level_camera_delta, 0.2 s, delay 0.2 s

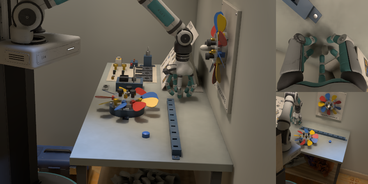R 207 585 1816, 2 100 7, 22 -7 97, 56, tips 0 -36 147, 34 -11 147, 21 29 147, -21 29 147, -34 -11 147. Camera 614, 1 31 95, 100 -3 0

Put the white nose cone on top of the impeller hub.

R501473509497490500499t500500499i500500500m500500500r500501500l500500500
